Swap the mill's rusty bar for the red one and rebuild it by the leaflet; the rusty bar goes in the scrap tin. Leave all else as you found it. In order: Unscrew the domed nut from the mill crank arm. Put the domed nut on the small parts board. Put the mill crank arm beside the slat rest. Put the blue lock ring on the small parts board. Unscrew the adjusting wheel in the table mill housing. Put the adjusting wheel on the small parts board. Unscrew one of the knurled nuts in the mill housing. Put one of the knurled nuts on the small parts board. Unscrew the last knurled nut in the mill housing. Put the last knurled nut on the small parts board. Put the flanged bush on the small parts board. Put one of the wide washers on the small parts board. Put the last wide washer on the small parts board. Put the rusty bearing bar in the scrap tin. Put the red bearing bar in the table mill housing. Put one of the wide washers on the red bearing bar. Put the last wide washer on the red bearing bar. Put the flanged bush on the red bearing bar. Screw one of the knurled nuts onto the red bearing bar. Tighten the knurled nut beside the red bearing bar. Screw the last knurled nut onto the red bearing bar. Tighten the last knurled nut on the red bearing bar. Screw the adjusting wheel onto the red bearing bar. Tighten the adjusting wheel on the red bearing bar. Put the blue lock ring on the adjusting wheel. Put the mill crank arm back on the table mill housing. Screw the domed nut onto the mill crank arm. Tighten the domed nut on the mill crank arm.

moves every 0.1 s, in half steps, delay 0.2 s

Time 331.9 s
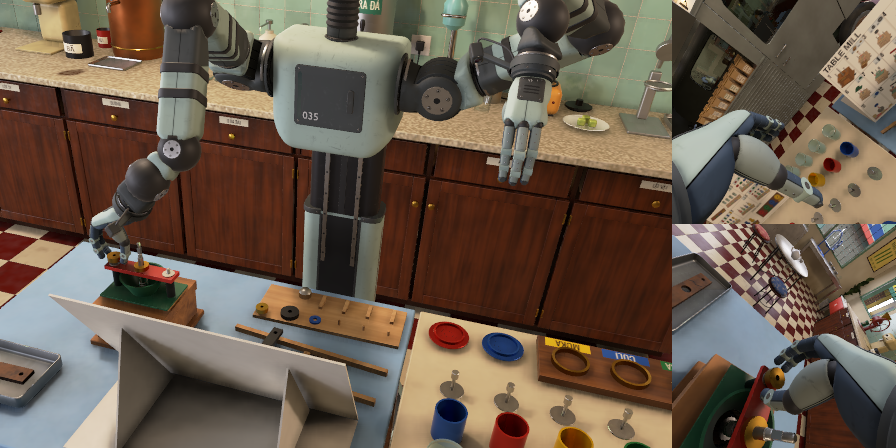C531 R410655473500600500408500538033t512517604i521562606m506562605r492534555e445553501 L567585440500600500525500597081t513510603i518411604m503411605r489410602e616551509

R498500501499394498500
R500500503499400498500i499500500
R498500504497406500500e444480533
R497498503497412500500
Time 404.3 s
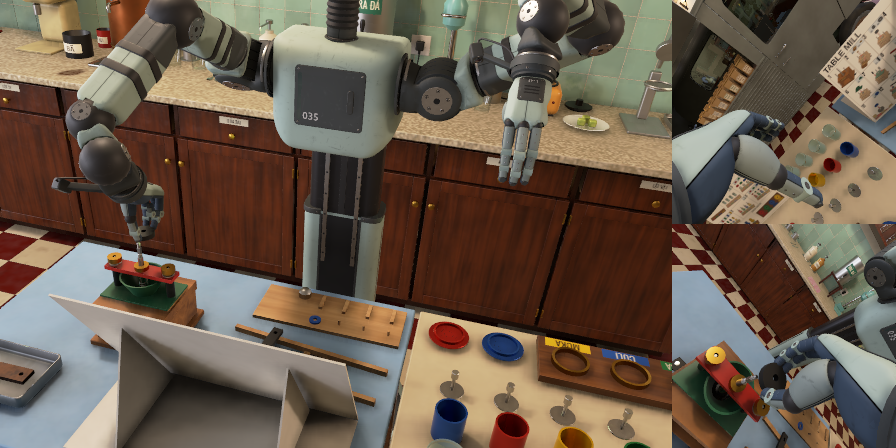C531 R424639470500600501519499598030t512517604i520560605m505560605r492536547e439556501 L567585440500600500525500597081t513510603i518411604m503411605r489410602e616551509

hold
hold
R500498503
hold
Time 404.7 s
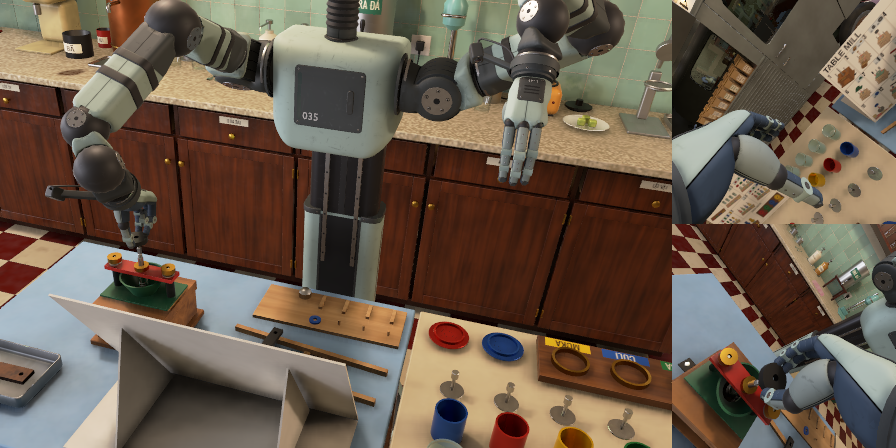C531 R422642470500600500517500598030t512517604i520560605m505560605r492536547e438559499 L568585440500600500525500597081t513510603i518411604m503411605r489410602e616551509

hold
R498500504
R498502504
R498504504
R498506504
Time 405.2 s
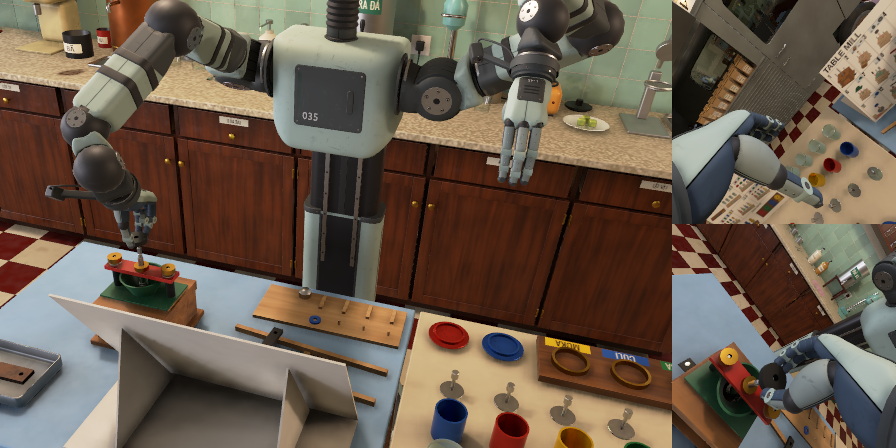C531 R422642470500600500518500598030t512517604i520560605m505560605r492536547e438559499 L567585440500600500525500597081t513510603i518411604m503411605r489410602e616551509

R501506504500500503500
R507506502502500514500
R511504501504500529500
R510504502504500526500
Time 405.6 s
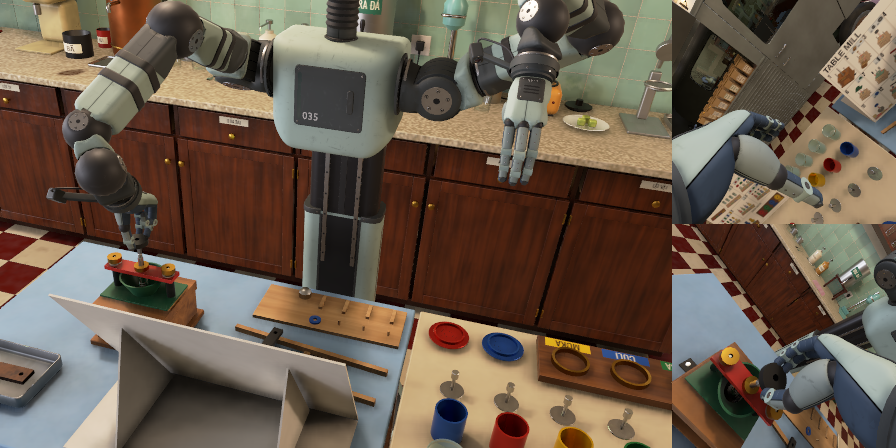C531 R422643470498600500518500598030t512517604i520560605m505560605r492536547e439559499 L567585440500600500525500597081t513510603i518411604m503411605r489410602e616551509

R506506500502500514500
R501508502
R497508503
R494506502500500494500
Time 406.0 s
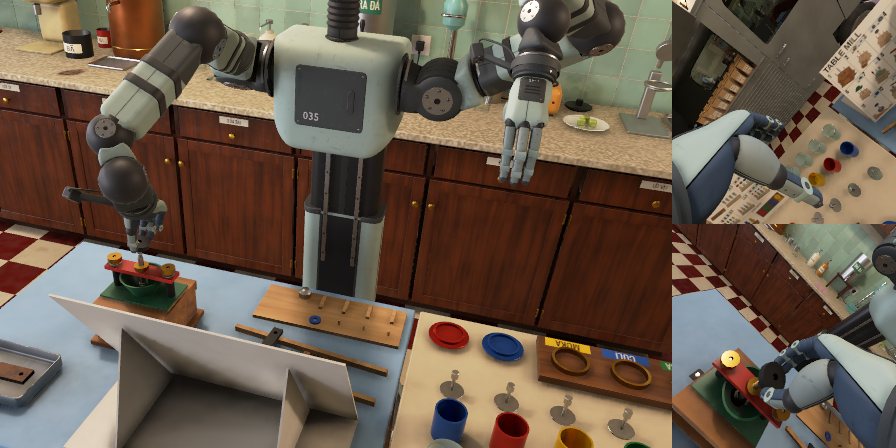C531 R424645470482598503518500598030t513518604i520561605m506560605r492536547e449561496 L568585440500600500525500597081t513510603i518411604m503411605r489410602e616551509

R491504502498500489500
R490504504496500480500
R491506505495500473500
R493506504494500478500
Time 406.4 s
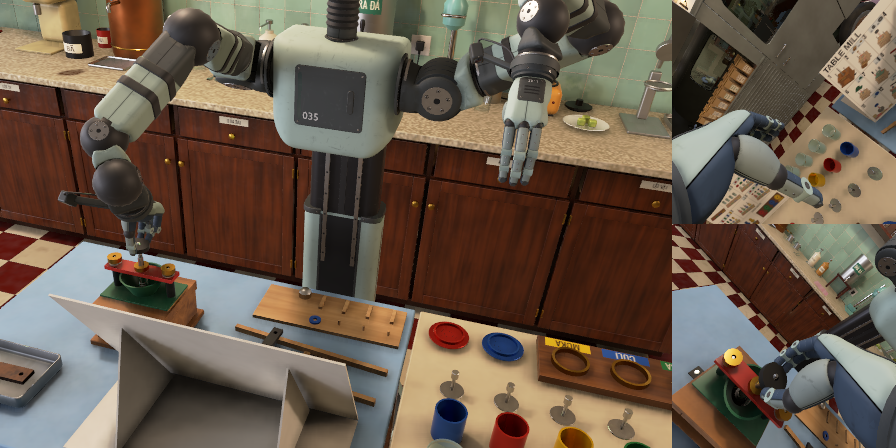C531 R423646470488599502518500598030t513518604i520560605m506561605r492536547e446561496 L568585440500600500525500597081t513510603i518411604m503411605r489410602e616551509

R495506504498500491500
hold
Rt501516496i500493499
R498502501
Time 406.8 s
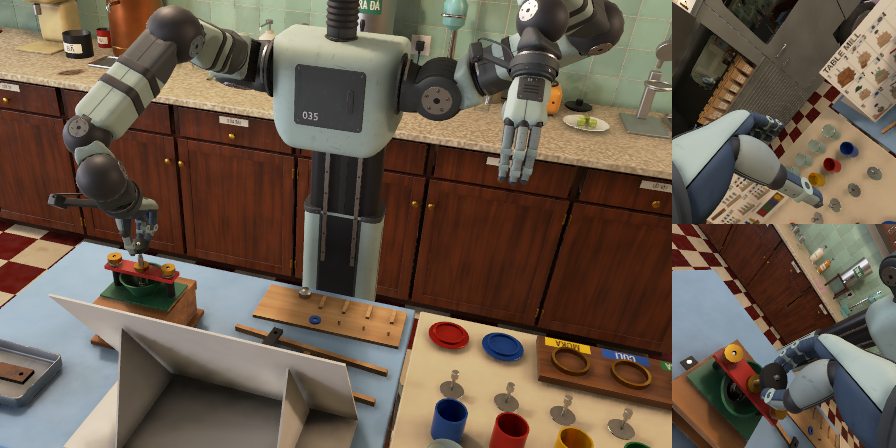C531 R422646470499600500518500598030t512518604i520560605m505560605r492536547e439561498 L567585440500600500525500597081t513510603i518411604m503411605r489410602e616551509

R497492503
R498484504
R498482504
R500488503
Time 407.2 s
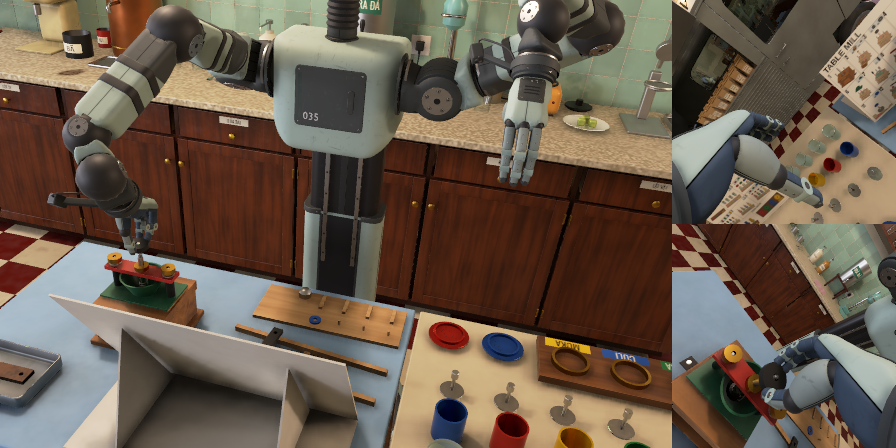C531 R422645470499600500518500598030t512518604i521561605m505561605r492536547e439561498 L567586439500600500525500597081t513510603i518411604m503411605r489410602e616551509

hold
R498502504
hold
hold
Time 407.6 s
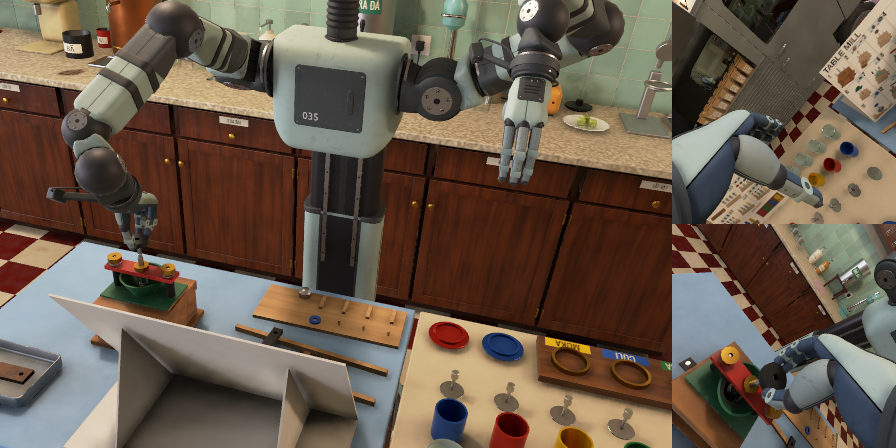C531 R422643470499600500518500598030t511518604i521561605m505561605r492536547e439559499 L567585440500600500525500597081t513510603i518411604m503411605r489410602e616551509

hold
Rt503515496m499491497
hold
hold
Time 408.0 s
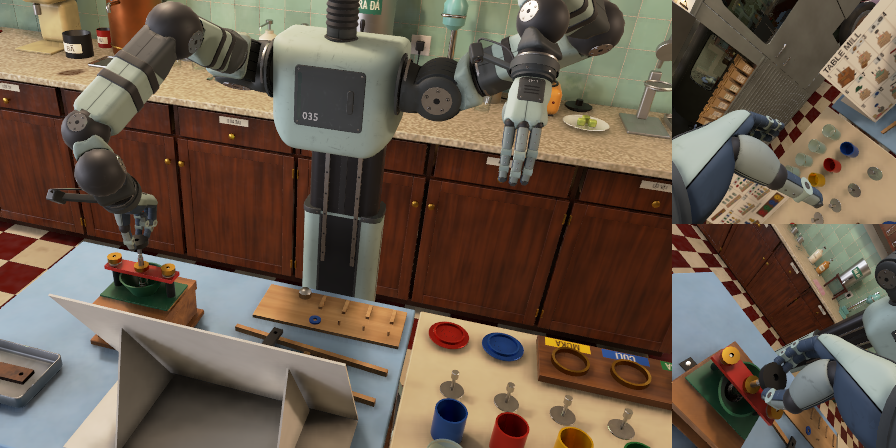C531 R422644470499600500518500598030t512518604i521561605m505561605r492536547e439560499 L567585440500600500525500597081t513510603i518411604m503411605r489410602e616551509

hold
R500500506
hold
hold
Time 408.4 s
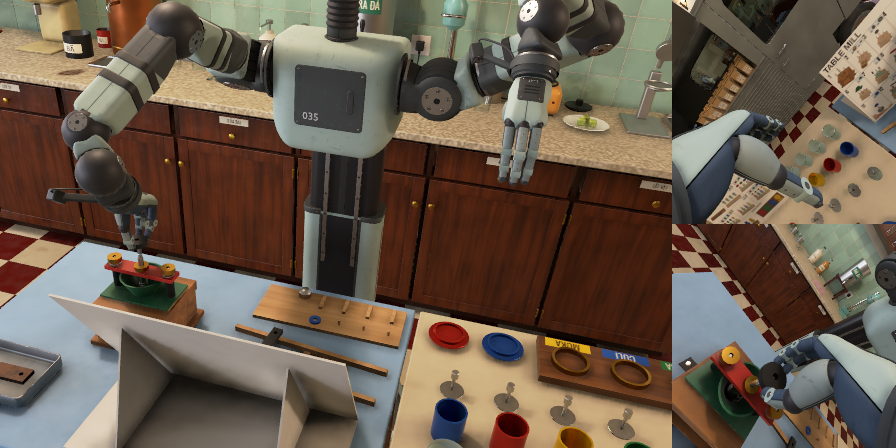C531 R422644470499600500518500598030t513518604i521561605m504560605r492536547e439559499 L567585440500600500525500597081t513510603i518411604m503411605r489410602e616551509

hold
R498498501
R500498500
hold
R500500503501500502500
R507502502503500516500
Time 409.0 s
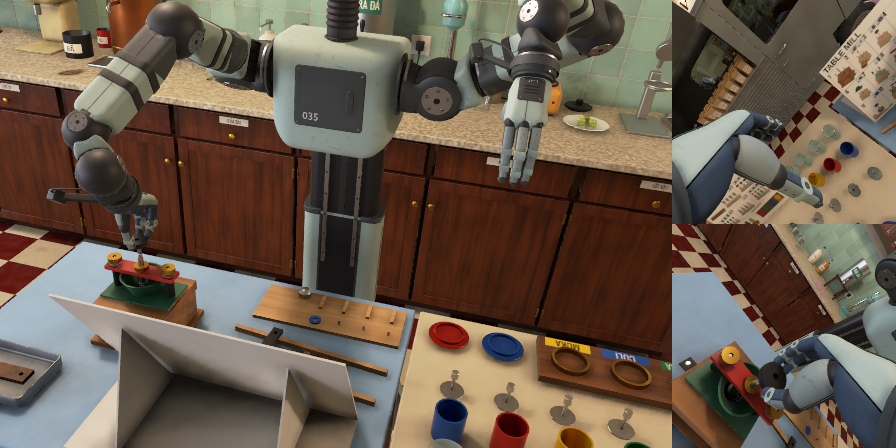C531 R422644470499600500518500598029t513518604i521561605m504560605r492536547e439560499 L567585440500600500525500597081t513510603i518411604m503411605r489410602e616551509

R511504501504500529500
R511504501504500526500t501515497i498491498m500493498
R505506503502500514500
R500506503
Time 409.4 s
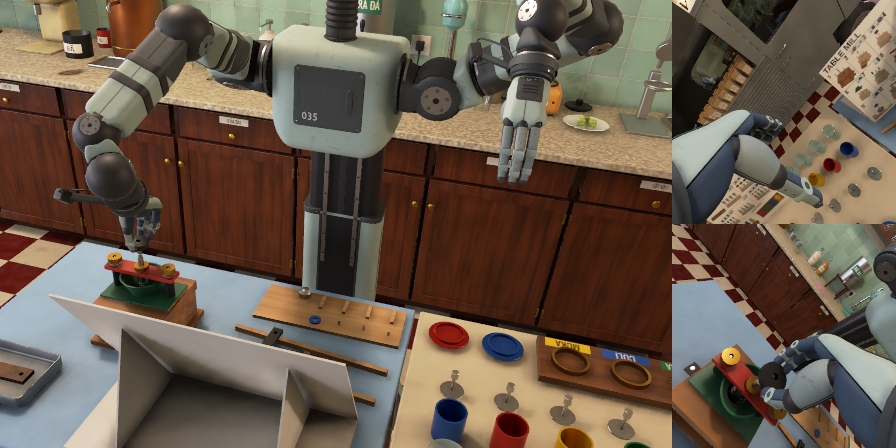C531 R424644470486599503518500598029t513518604i521561605m504560605r492536547e447561497 L567585440500600500525500597081t513510603i518411604m503411605r489410602e616551509

R497508503
R494506502499500496500
R493502504498500491500t499515496m501494498
R491504505496500480500
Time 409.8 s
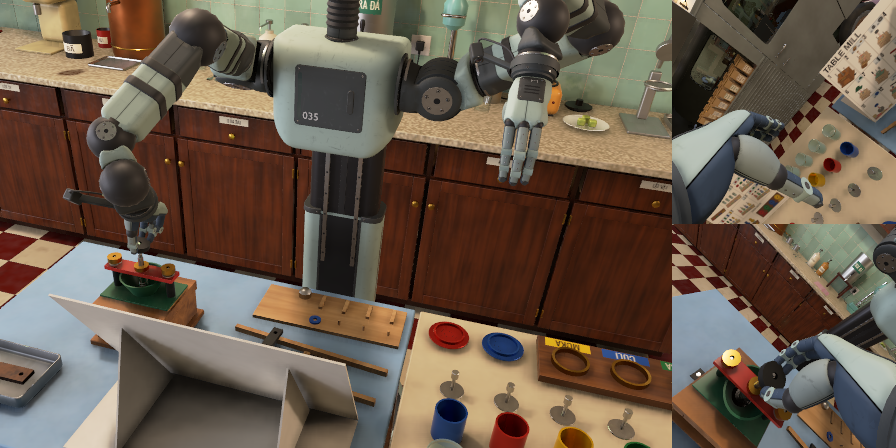C531 R424646470482598503518500598029t514518604i520561605m504559605r492536547e449561496 L567585440500600500525500597081t513510603i518411604m503411605r489410602e616551509

R490506504495500470500
R493506504497500479500
R495506504
hold
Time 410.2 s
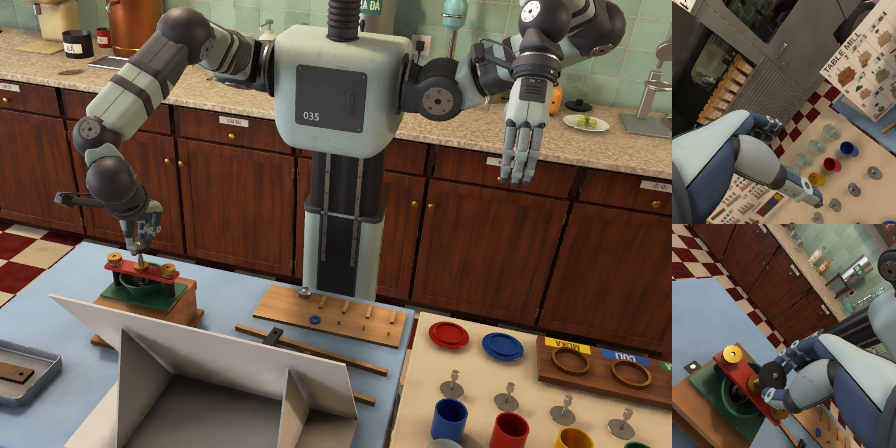C531 R423646470495600501518500598029t512519604i520561605m505560605r492536547e441561497 L568585440499600500525500597081t513510603i518411604m503411605r489410602e616551509

hold
R500494503
R498482504
R497480503
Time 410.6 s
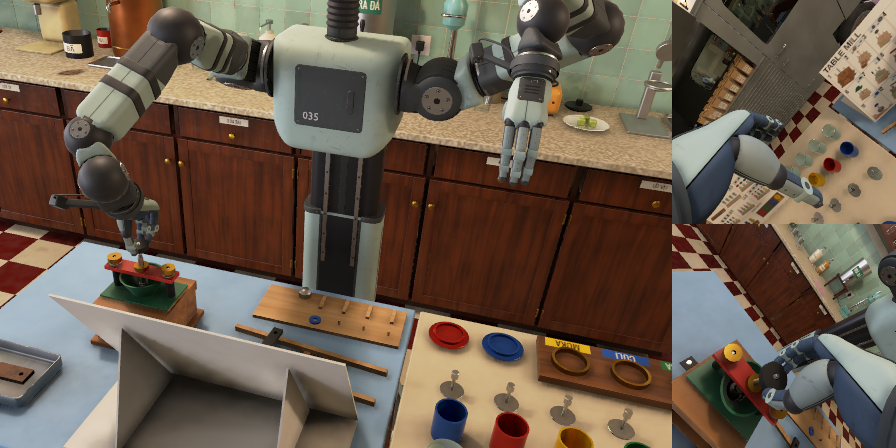C531 R423646470498600500518500598029t511518604i520560605m505559604r492536547e439562498 L568585440500600500525500597081t513510603i518411604m503411605r489410602e616551509

R498488504
Rt503515497
R500502503
hold
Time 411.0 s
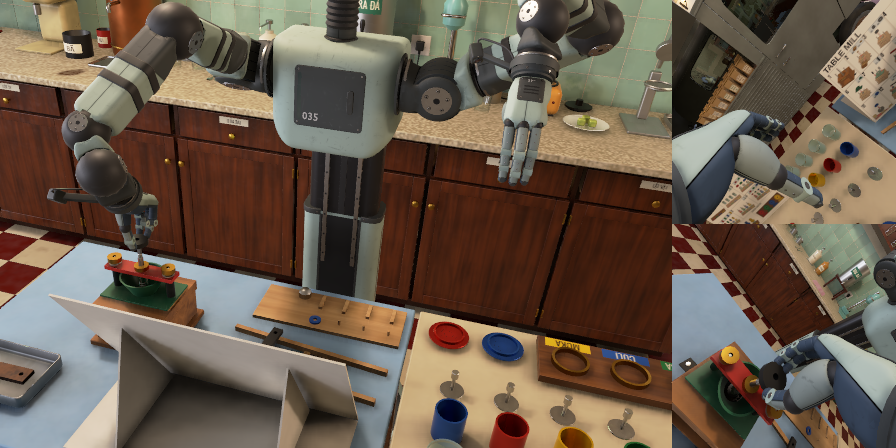C531 R423643470499600500518500598029t511518604i520560605m505560605r492536547e439560499 L567585440500600500525500597081t513510603i518411604m503411605r489410602e616551509

hold
R498500504
hold
hold
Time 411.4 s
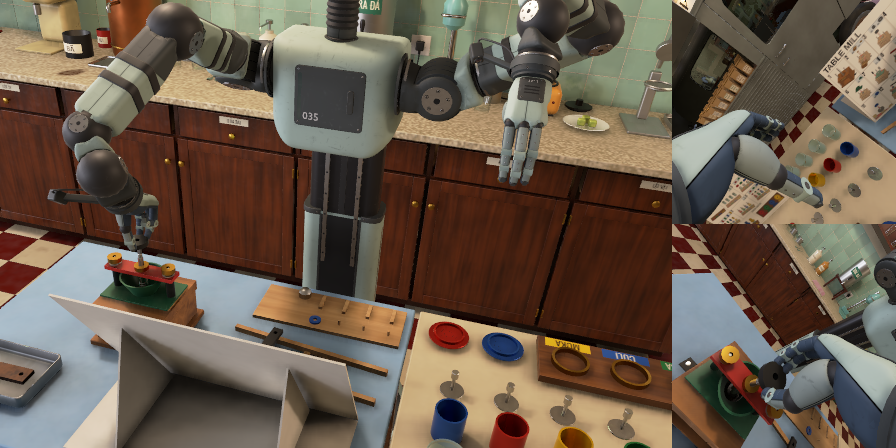C531 R423644470499600500518500598029t512518604i520561605m505560605r492536547e439560499 L567585439500600500525500597081t513510603i518411604m503411605r489410602e616551509

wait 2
R500500506
R501500504500500503500
R506500500502500514500
R510504499504500526500
R510506502504500523500
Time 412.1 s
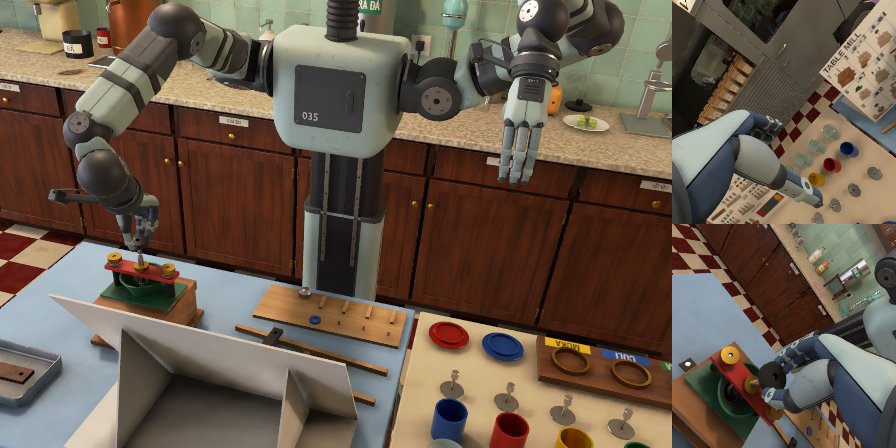C531 R423644470496600501518500598029t512518604i520561605m505560605r492536547e442560498 L567585440500600500525500597081t513510603i518411604m503411605r489410602e616551509

R505506503501500513500
R500506503500500506500
R497508503500500500500
R494506502499500496500
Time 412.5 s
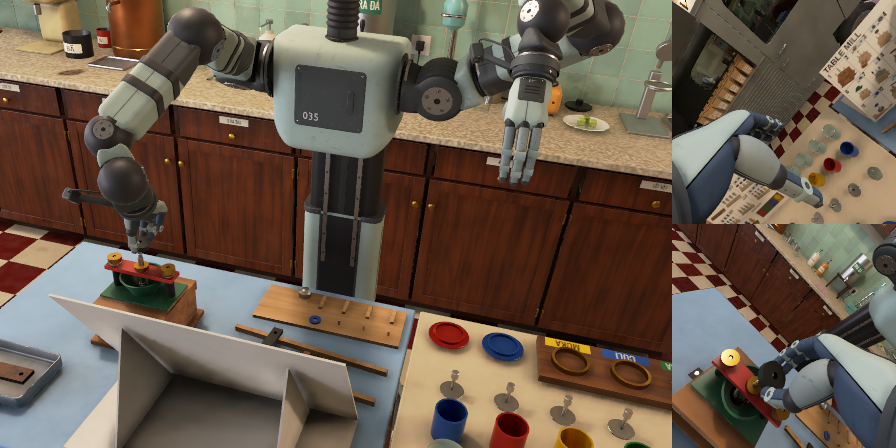C531 R424645470483598503518500598029t513518604i520561605m505559605r492536547e448561496 L568585440500600500525500597081t513510603i518411604m503411605r489410602e616551509

R493504504499500490500
R491504505496500480500
R491504505493500471500
R493502504496500480500
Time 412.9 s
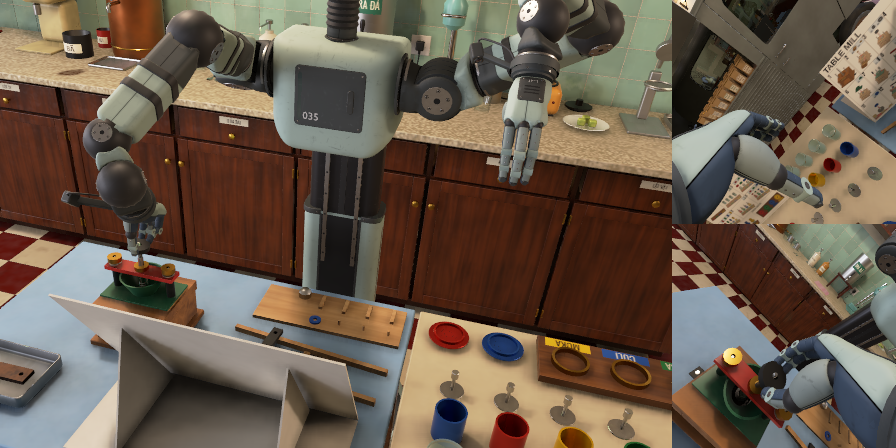C531 R423646470486599503518500598029t512519604i520561605m505560605r492536547e447562496 L568585440500600500525500597081t513510603i518411604m503411605r489410602e616551509

R495500504499500493500
hold
R500500503500500500500
hold
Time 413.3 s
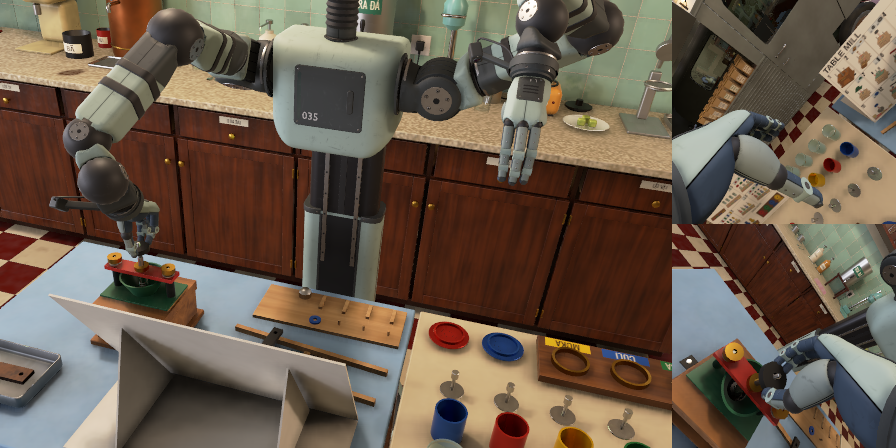C531 R423647470499600500518500598029t512519604i520561605m505560605r492536547e439562498 L567585440500600500525500597081t513510603i518411604m503411605r489410602e616551509

R498506504
R498512504
R498512504
R498510504500502500500
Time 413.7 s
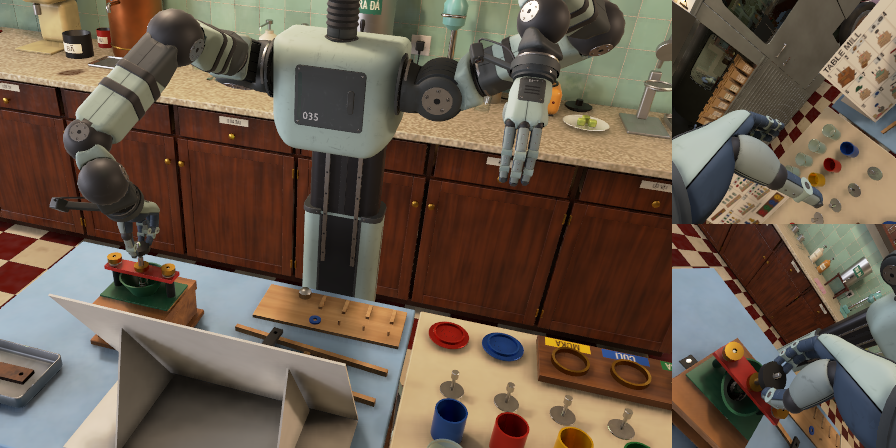C531 R423648470499600500518500598029t512518604i520561605m505560605r492536547e439563497 L567585440500600500525500597081t513510603i518411604m503411605r489410602e616551509

R498504504500516500500
R498502504500534500500
R498504504500566500500
R498502504500594500500
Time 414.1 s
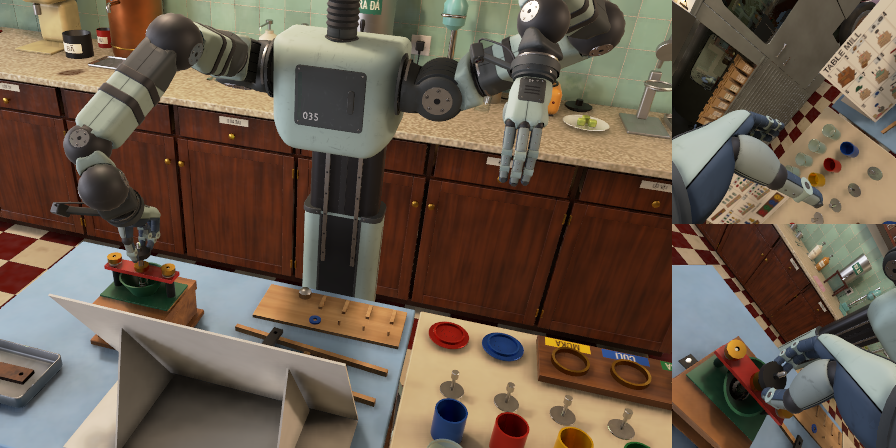C531 R423650470499600500522500597029t512519604i520561605m505560605r492536547e438564497 L568585439500600500525500597081t513510603i518411604m503411605r489410602e616551509

R498502504500606500500
R500504506500608500500e421478559
R501502504500610500500
R502502506500610500500t505515497m500494499
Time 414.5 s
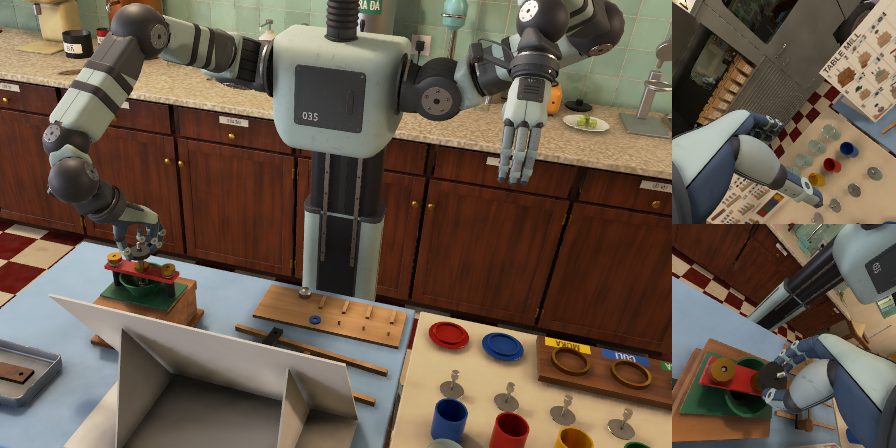C531 R422650470499600500575500566029t511519604i520560605m505560605r492536547e421562505 L567585440500600500525500597081t513510603i518411604m503411605r489410602e616551509

R502502506500608500500
R502502506502608499500
R504504505502610499500
R504504505500610500500
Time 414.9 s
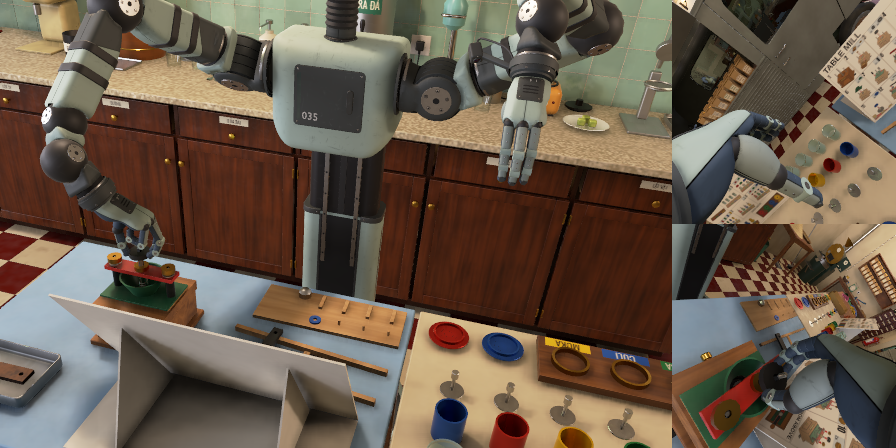C531 R422650470499600500600501491029t511518604i520559605m505559605r492536547e409554520 L567585440500600500525500597081t513510603i518411604m503411605r489410602e616551509

R505502506501608502500
R505504506503610500500
R505504506502610499500e515478505
R505504506500606500500t507516496e532478482
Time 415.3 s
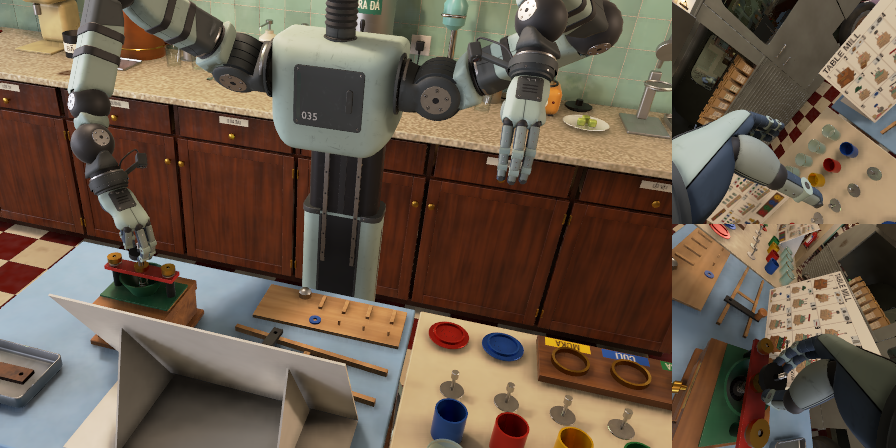C531 R422650470500600500562500421029t510517604i520559605m505559605r492536547e405547532 L567585440500600500525500597081t513510603i518411604m503411605r489410602e616551509

R505504506501596502500e549480462
R505502506501586502500
R507502505500582500500
R505502503500582500500
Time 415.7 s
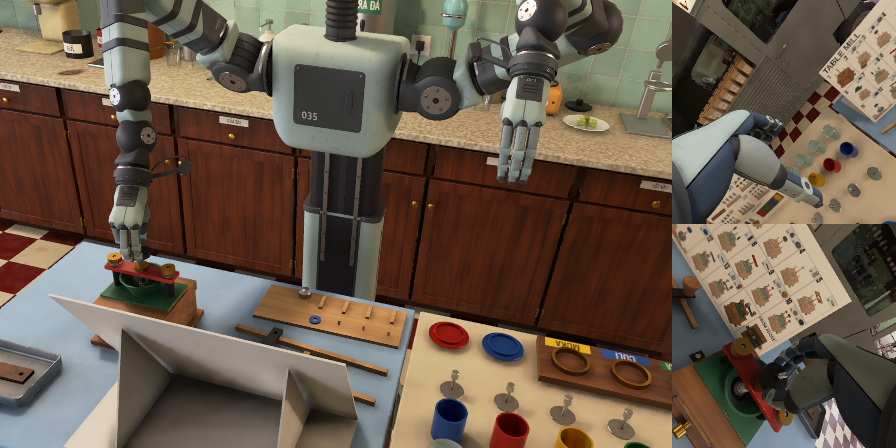C531 R422650470500600500488500401029t511518604i520560605m505559605r492536547e411542530 L567585440500600500525500597081t513510603i518411604m503411605r489410602e616551509

R505502503501584502500
R504502502501590502500
R503502500501600502500
R502502499500608503500
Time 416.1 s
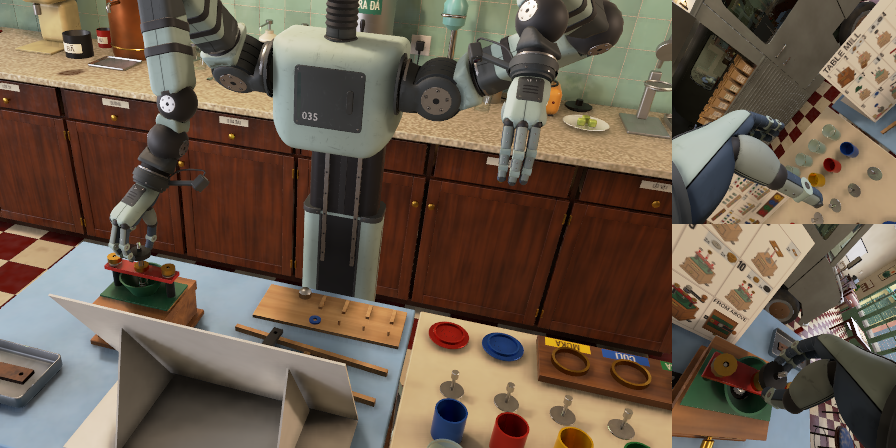C531 R422650470500600500433500426029t512519604i520561605m505560605r492536547e432539516 L567585440500600500525500597081t513510603i518411604m503411605r489410602e616551509

R502502499500610503500
R499502498498610501500
R499502498498608501500
R497502497498608501500
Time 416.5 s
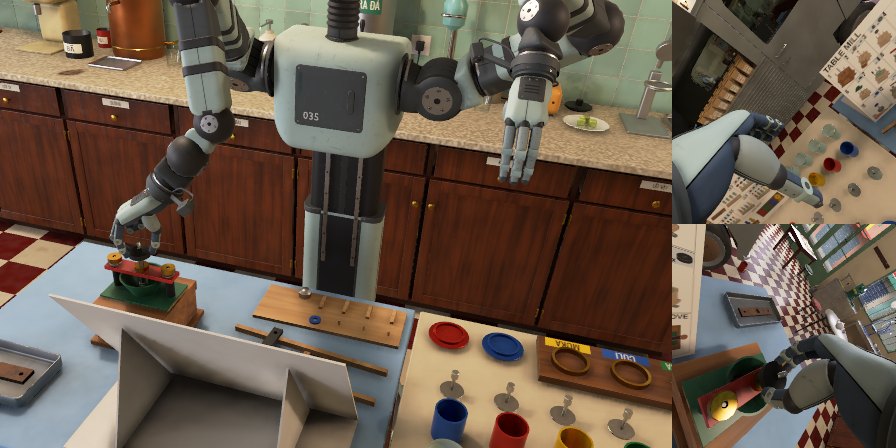C531 R423650471500600500400500495029t513518604i520561605m505560605r492536547e446545506 L568585440500600500525500597081t513510603i518411604m503411605r489410602e616551509

R496502498500608503500
R496502498500608503500
R494502500498610501500e490560474
R494502500498610501500
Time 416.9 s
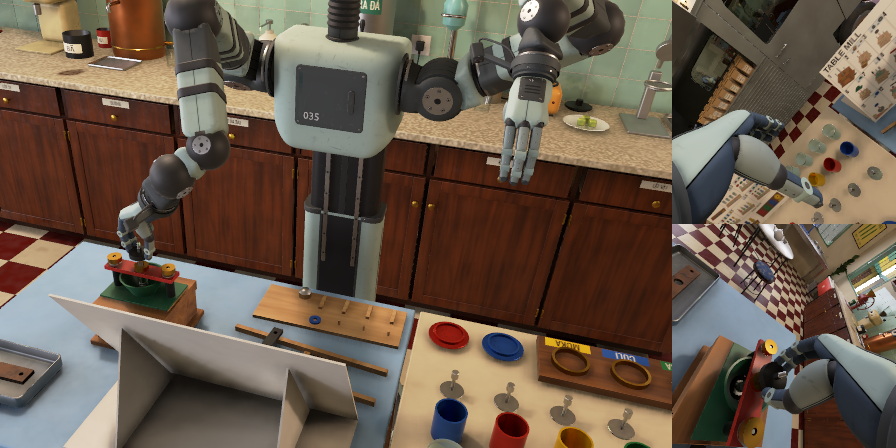C531 R423650470500600500428500569029t512518604i520560605m505560605r492536547e446556499 L568585440500600500525500597081t513510603i518411604m503411605r489410602e616551509

R496502501498608501500e470546490
R494502502498608501500e446530502
R494502502498608501500e418522516
R495502504500578500500e431512518
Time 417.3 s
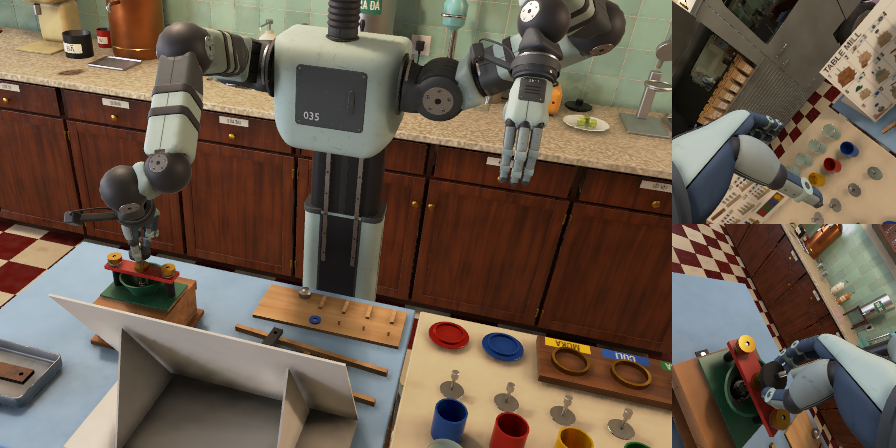C531 R423650470500600500501500600029t512519604i520561605m505560605r492536547e442567495 L568586440500600500525500597081t513510603i518411604m503411605r489410602e616551509

R494502505500534500500
hold
hold
R495502504500498500500t504513497
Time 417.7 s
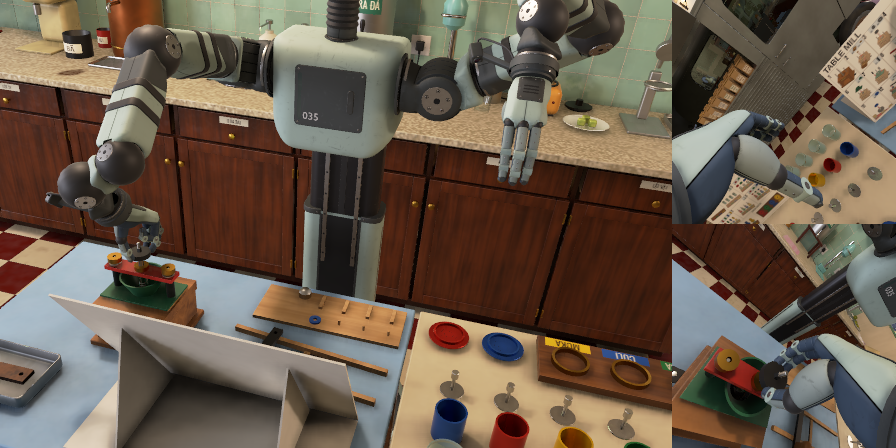C531 R423650470500600500553500585029t512519604i520561605m505560605r492536547e429569498 L567585440500600500525500597081t513510603i518411604m503411605r489410602e616551509

R495504504500496500500t501506499i499496499m500497499
R495502504500496500500t499500500i500501500m500501500
R494502505500496500500t500499500
R495502504500494500500i500501500m500501500
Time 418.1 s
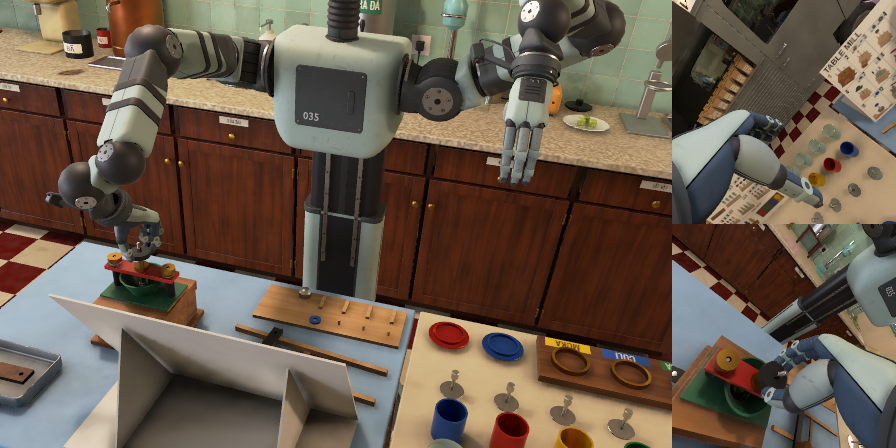C531 R423650470500600500552500585029t513519604i520561605m505560605r492536547e429569498 L568585440500600500525500597081t513510603i518411604m503411605r489410602e616551509

R495502504500488500500t500499500i500501500m500501500
R497500503500452500500t500498500i500502500m500502500
R498500504500412500500t500494500i500506500m501506500r500500501
R500498503499394498500i500505500m501506500r500499504
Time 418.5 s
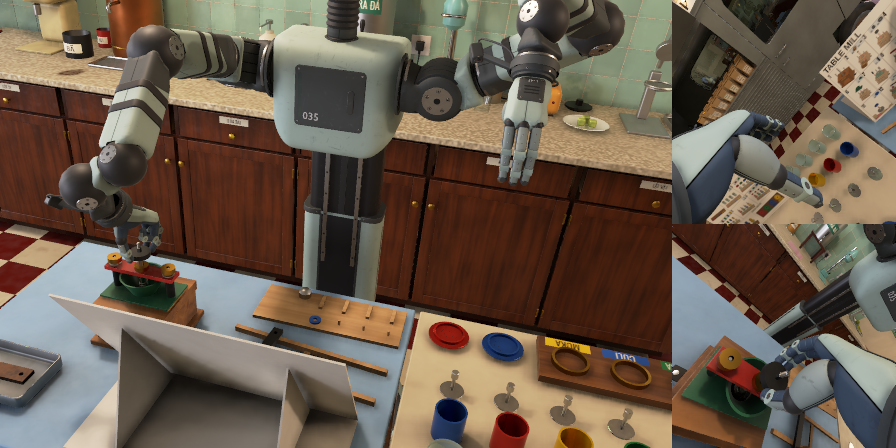C531 R423650470500600501547499588033t512517604i520563605m505563605r492536547e431569498 L567585440500600500525500597081t513510603i518411604m503411605r489410602e616551509

R501496504499390498500i500503500m501504500
R500496503500390500500m500501500r500499505
R498498504500392500500r500499504
R498500504499392498500r500499504
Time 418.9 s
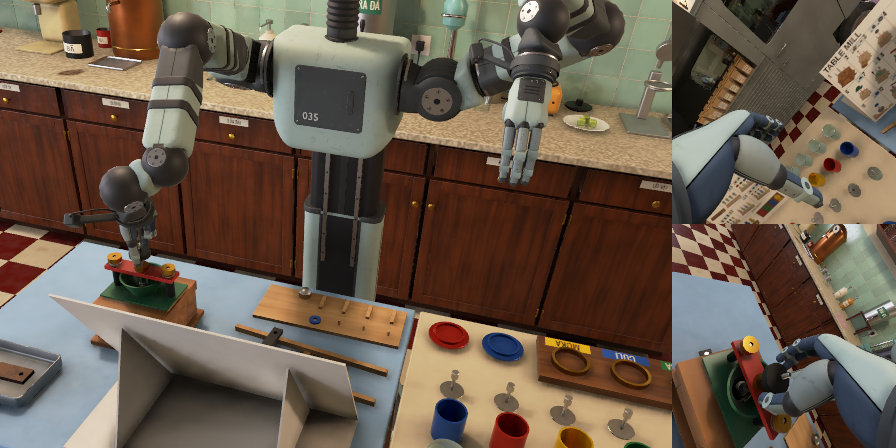C531 R423650470500600500466500594044t512511604i520568605m506568605r492535551e449559497 L568586439500600500525500597081t513510603i518411604m503411605r489410602e616551509

R500500503499392498500
R498498501499394498500
R500498503499392498500e504458529
R500500503499392498500
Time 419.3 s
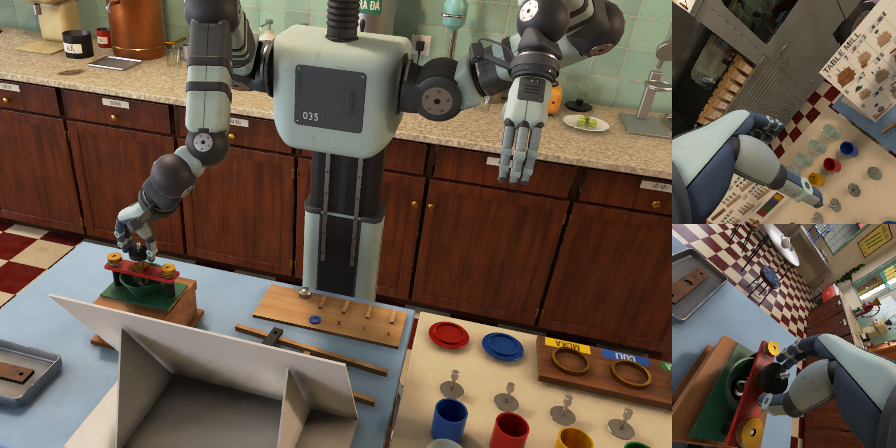C531 R423650470500600500412500548044t512511604i520568605m505568605r492534555e455550502 L567585440500600500525500597081t513510603i518411604m503411605r489410602e616551509

R498500501499392498500
R497498503499394498500
R500498503499396498500
R498500501499406498500
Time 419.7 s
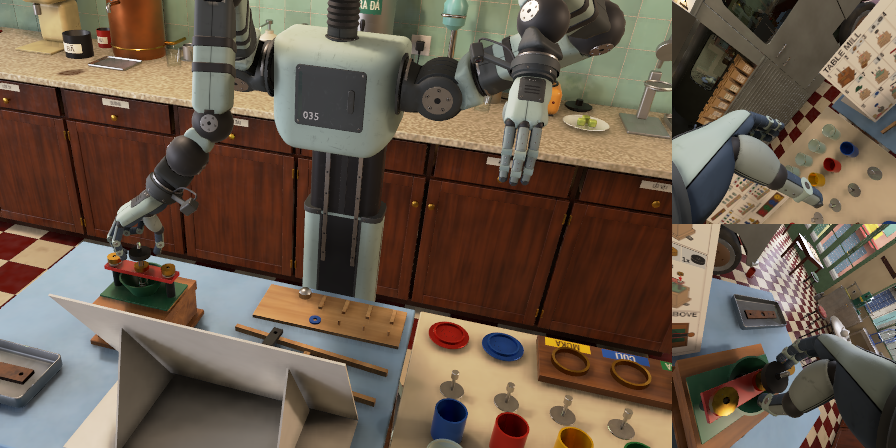C531 R423650470500600501409501458044t512511604i520568605m505568605r492534555e452539510 L568585440500600500525500597081t513510603i518411604m503411605r489410602e616551509

R498500501497414500500
R498500501499418498500
R498498501499418498500
R498498501499416498500
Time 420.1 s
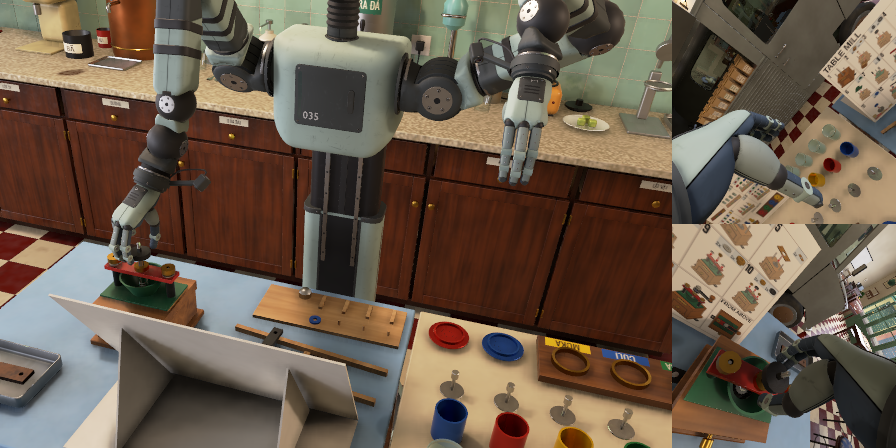C531 R423650470500600500450500413044t512511604i520568605m505568605r492534555e437537516 L567585440500600500525500597081t513510603i518411604m503411605r489410602e616551509

R498500501499408498500
R498500501499398498500
R498500501499392498500
R500498500499390498500
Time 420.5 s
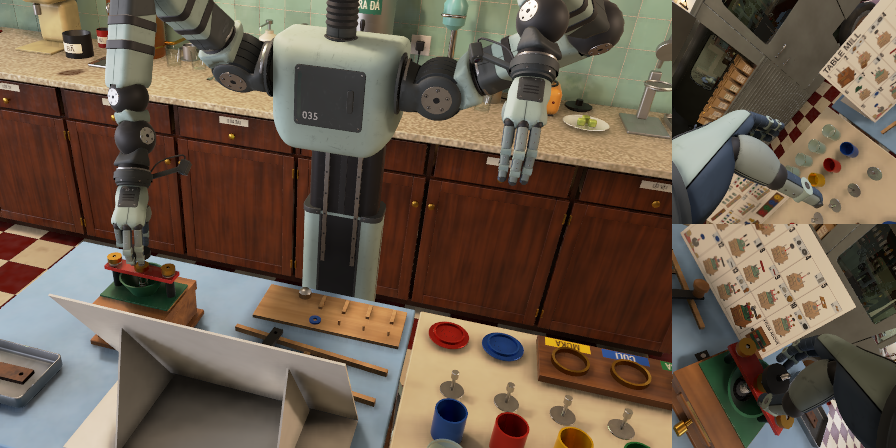C531 R423650470500600500512500401044t512511604i520568605m505568605r492534555e417540526 L567585440500600500525500597081t513510603i518411604m503411605r489410602e616551509

R498498501500390500500
R498500501500390500500
R500500503499390498500
R501500504499390498500
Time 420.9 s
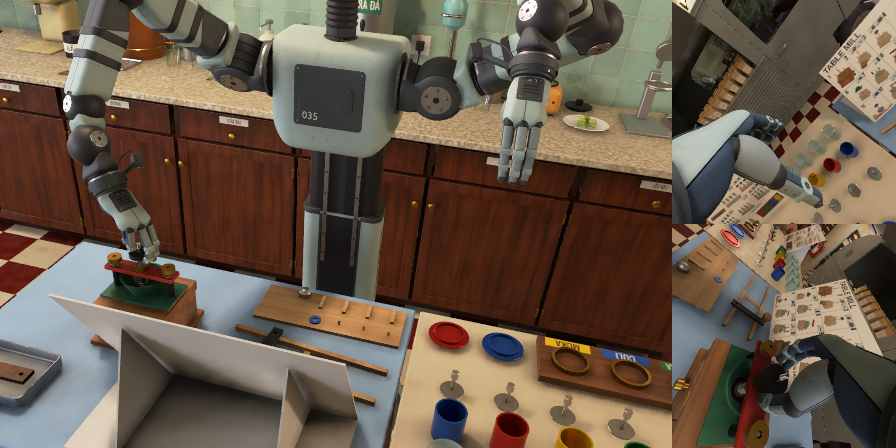C531 R422650470500600500581500441044t512511604i520568605m505568605r492534555e411548523 L567585440500600500525500597081t513510603i518411604m503411605r489410602e616551509

R501498504500390500500
R500498503500392500500
R500500503500392500500
R501500504500392500500
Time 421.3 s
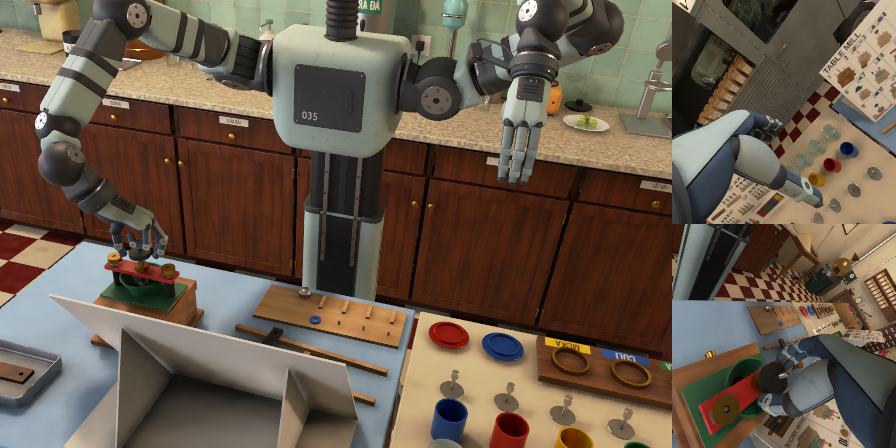C531 R422650470500600500598500521044t512511604i520568605m505568605r492534555e415558511 L567585440500600500525500597081t513510603i518411604m503411605r489410602e616551509

R500498506500392500500
R498498504500392500500
R500498503501420502500
R503496503501466502500
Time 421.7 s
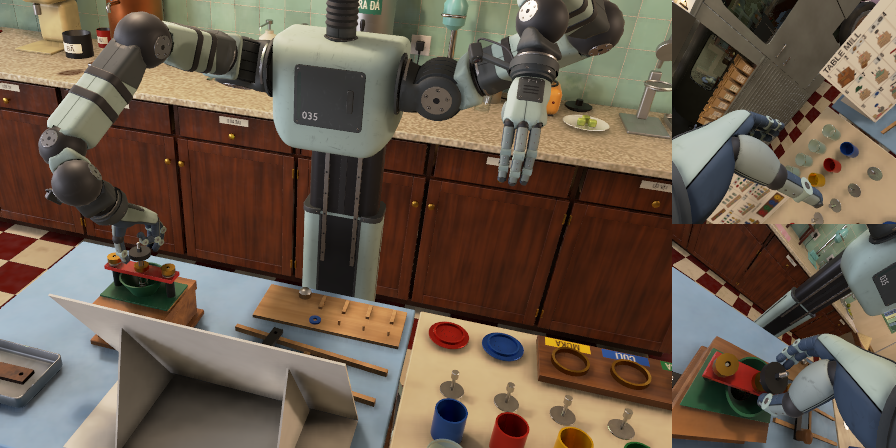C531 R422650470500600499551500586044t512511604i520568605m505568605r492534555e427565500 L567585440500600500525500597081t513510603i518411604m503411605r489410602e616551509

R498498504500494500500
hold
hold
hold
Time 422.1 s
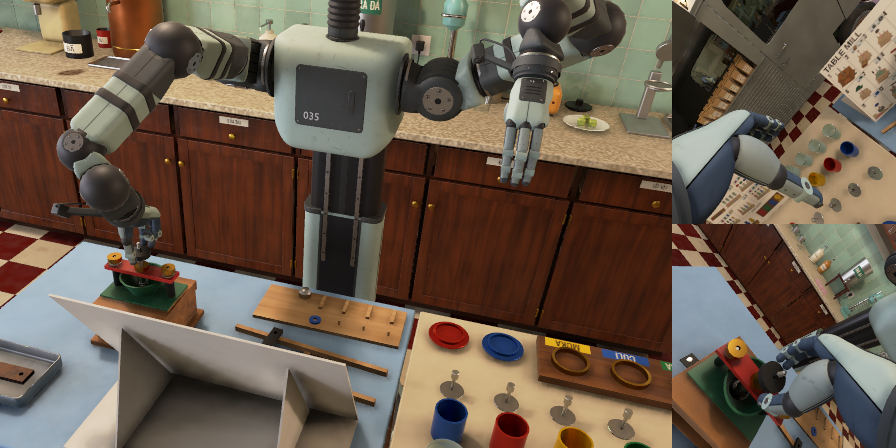C531 R423650470499600500517500599044t512511604i520568605m505568605r492534555e438567496 L568586439500600500525500597081t513510603i518411604m503411605r489410602e616551509

Rt501502501i500498500m500498500
Rt501505501i500495500m500495500
Ri500495500m500495500
Rt500505500i500495500m500495500
